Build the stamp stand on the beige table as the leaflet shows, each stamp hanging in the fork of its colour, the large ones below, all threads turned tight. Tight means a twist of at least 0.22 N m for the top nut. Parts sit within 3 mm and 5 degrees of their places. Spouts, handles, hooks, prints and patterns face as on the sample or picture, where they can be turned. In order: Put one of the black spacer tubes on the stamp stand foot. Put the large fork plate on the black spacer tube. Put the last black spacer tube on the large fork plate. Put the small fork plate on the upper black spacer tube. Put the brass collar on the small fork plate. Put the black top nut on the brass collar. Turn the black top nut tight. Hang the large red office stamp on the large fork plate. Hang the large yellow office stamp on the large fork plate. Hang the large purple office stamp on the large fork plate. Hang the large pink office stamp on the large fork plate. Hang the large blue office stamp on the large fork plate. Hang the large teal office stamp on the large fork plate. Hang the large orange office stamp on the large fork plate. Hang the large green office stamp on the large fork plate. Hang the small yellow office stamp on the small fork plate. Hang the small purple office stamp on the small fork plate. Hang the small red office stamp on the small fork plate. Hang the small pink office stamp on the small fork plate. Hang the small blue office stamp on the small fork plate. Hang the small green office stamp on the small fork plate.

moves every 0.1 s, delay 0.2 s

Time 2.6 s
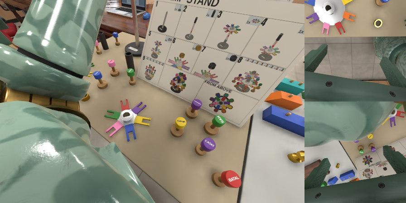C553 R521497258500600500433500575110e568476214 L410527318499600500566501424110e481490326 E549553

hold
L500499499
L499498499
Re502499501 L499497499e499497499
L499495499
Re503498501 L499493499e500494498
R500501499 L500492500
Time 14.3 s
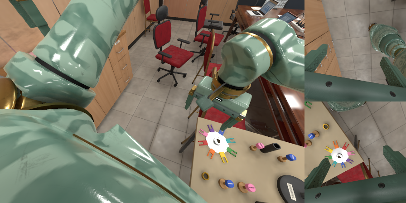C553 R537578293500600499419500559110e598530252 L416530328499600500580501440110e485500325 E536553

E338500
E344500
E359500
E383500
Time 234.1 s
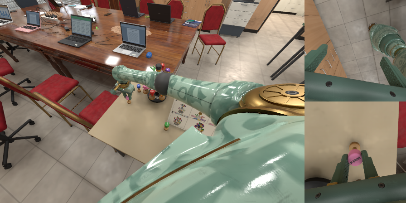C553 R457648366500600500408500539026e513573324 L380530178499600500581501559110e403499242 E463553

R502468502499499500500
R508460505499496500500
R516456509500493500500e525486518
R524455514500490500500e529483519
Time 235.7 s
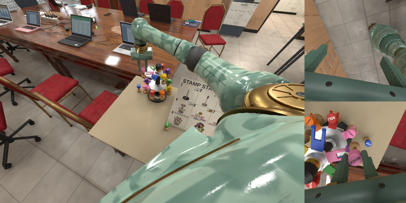C553 R485602383500600500400500495026e543557340 L380530178499600500581501559110e403499242 E463553

R511502500
R516502501
R518502501
R515502500
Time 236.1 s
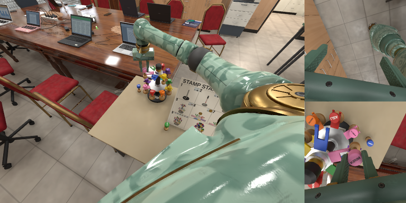C553 R488603383500600500400500495026e545557340 L380530178500600500581501559110e403499242 E463553

R510503500500500499500
R505504500
R501505500
R500503500
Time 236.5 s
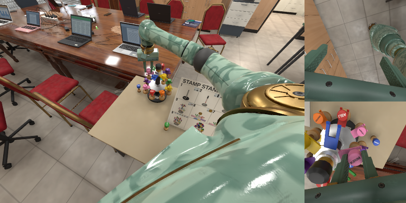C553 R494604384500600500400500495026e551558339 L380530178499600500581501559110e403499242 E463553

hold
hold
R500500500
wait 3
R500500500500500500514
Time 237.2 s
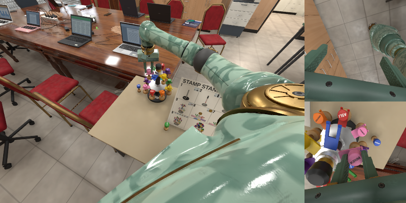C553 R494605384500600500400500495026e551558339 L380530178499600500581501559110e403499242 E463553

hold
hold
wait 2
R500497499
R500493499
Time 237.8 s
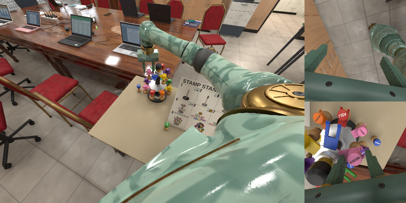C553 R494605384500600500400500495040e551558339 L380530178499600500581501559110e403499242 E463553

R499486500501500500500
R495480500502501500500
R483482501506504498500
R470488501511507496505
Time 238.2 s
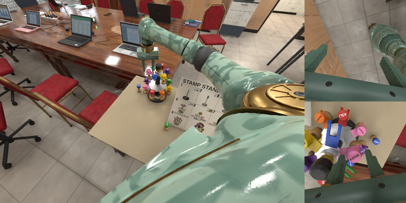C553 R493601384500600501400500495040e551557340 L380530178499600500581501559110e403499242 E463553

R462501502515510495500
R462513503518511495505
R469529503519511496500
R478542503519511497500
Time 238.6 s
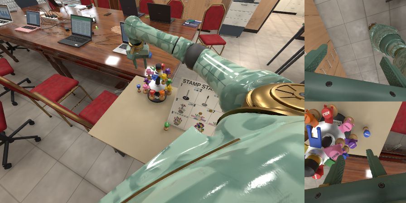C553 R481599385507598517400506507050e542554340 L380530178499600500581501559110e403499242 E463553

R485550503519511497500
R489552503519510497500
R494551503520509498500
R498549503520509499500
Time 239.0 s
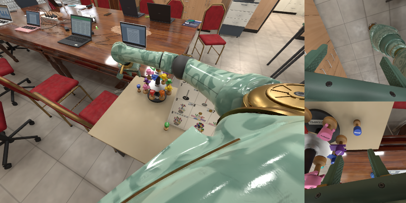C553 R471616386518590541404507525050e530562336 L380530178499600500581501559110e403499242 E463553

R501539503516507500500
R501526502511504500500
R502513501506502500500
R501505499503501500500
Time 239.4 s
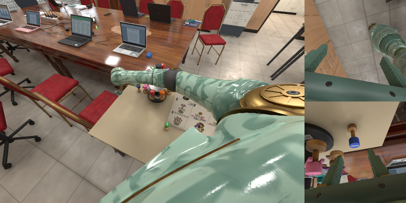C553 R470634388525577559407501538050e522572329 L380530178499600500581501559110e403499242 E463553

hold
hold
R503505505
R505511511
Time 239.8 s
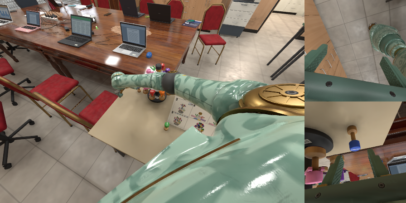C553 R470637388526574562408500539050e520574327 L380530178499600500581501559110e403499242 E463553

R507517516500501500500
R507519518
R506515514
R504509508
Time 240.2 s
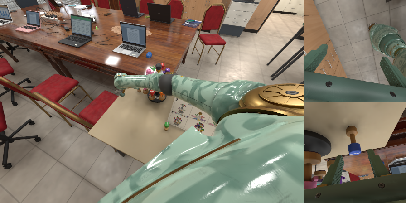C553 R473642393527574561408500540050e518574326 L380530178499600500581501559110e403499242 E463553

hold
hold
R500500500
R500500500500500500466
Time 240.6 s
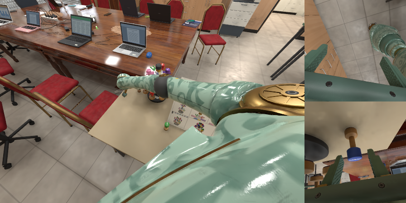C553 R474646396527574562408500540050e512575323 L380530178499600500581501559110e403499242 E463553

R500499500
hold
hold
hold
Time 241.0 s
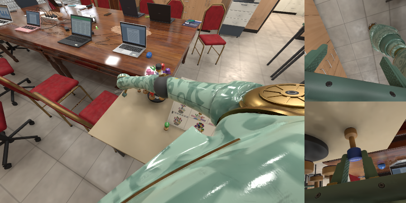C553 R474646396527574562408500540026e512575323 L380530178499600500581501559110e403499242 E463553

hold
R500496500
R500490500
R500478498
R500468494500499500500e526490519
R499462484499496500500
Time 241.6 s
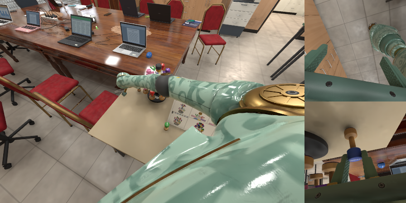C553 R474643396527574562408500540026e514574324 L380530178500600500581501559110e403499242 E463553

R498460472499493500500
R496460462500491500500
R497462457500490499500
R504465458500489499500
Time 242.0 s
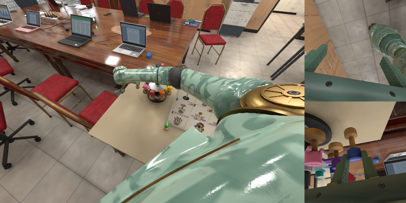C553 R473627387521575563405499533026e528571332 L380530178500600500581501559110e403499242 E463553

R515468463500488499500e535494508
R529471470500488499500e545489508
R540473476499488499500
R545475483499488500500
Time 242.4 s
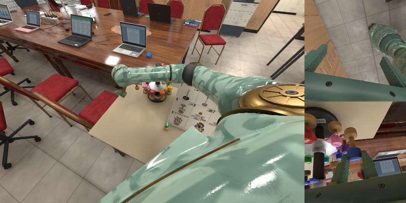C553 R476612371510574567401499515026e542570335 L380530178500600500581501559110e403499242 E463553

R544478489499489500500
R534484495500492499500
R522490499500495499500
R510495501
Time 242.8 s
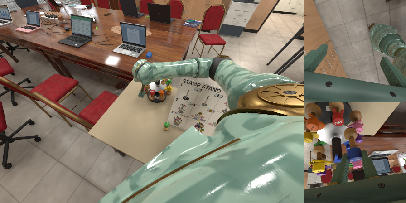C553 R494602365498574567400499499026e565563336 L380530178500600500581501559110e403499242 E463553

R503498501500499500500
R501499500
hold
R501500501
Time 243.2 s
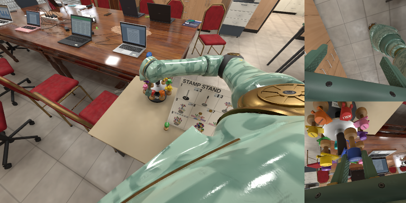C553 R498601365497574567400500495026e572561335 L380530178500600500581501559110e403499242 E463553

R502501506
R505502512
R507502516
R508502516
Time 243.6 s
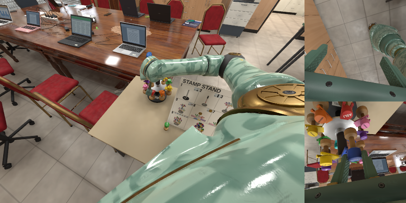C553 R499601367497574567400500495026e573560334 L380530178499600500581501559110e403499242 E463553

R507502512
R505502508
R502503504
R501505501
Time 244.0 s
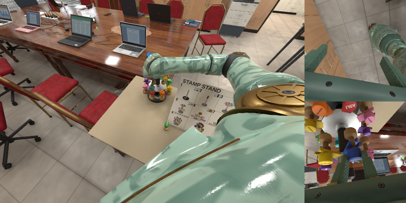C553 R501602373497574567400500495026e576559334 L380530178499600500581501559110e403499242 E463553

hold
hold
hold
R500501500499500500514
hold
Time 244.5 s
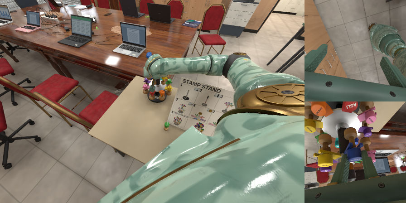C553 R502603374496574567400500495026e577560333 L380530178499600500581501559110e403499242 E463553

hold
hold
R500497498
R501494495
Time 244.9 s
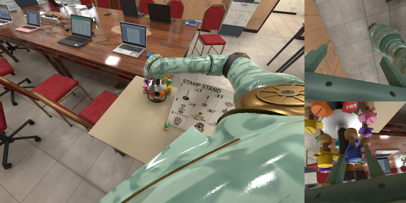C553 R502604374496575567400500495040e577560333 L380530178499600500581501559110e403499242 E463553

R502491490500500499500
R502489483498499498500
R504493475493495494500
R507504467486491489500
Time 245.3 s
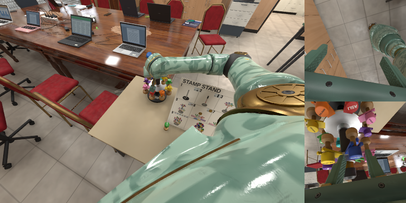C553 R502601370497575566400500495040e577559333 L380530178499600500581501559110e403499242 E463553

R511515461481488485510
R513524457477485482500
R514529455474483482500
R514532454473482484500
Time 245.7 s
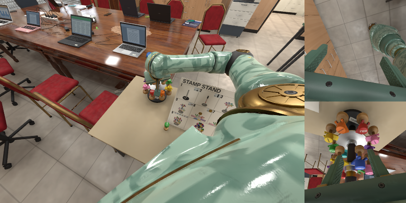C553 R506604356502587549403514479050e577557334 L380530178499600500581501559110e403499242 E463553

R514535454472481486500
R514537454471481488500
R513538455471481490500
R513538456472481492500
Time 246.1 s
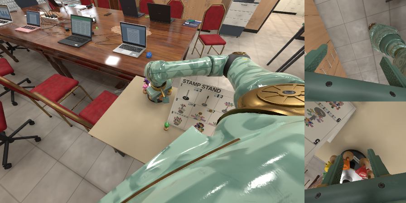C553 R511618337514598515418520447050e576559334 L380530178499600500581501559110e403499242 E463553

R511532463477485494500
R508523474483490496500
R505513485490494498500
hold
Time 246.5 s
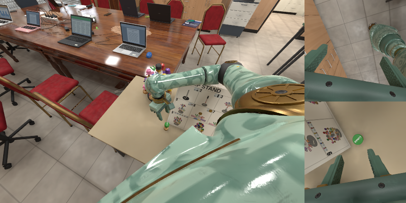C553 R516632320525595483435504424050e574566332 L380530178499600500581501559110e403499242 E463553

hold
hold
R502507498
R505515496
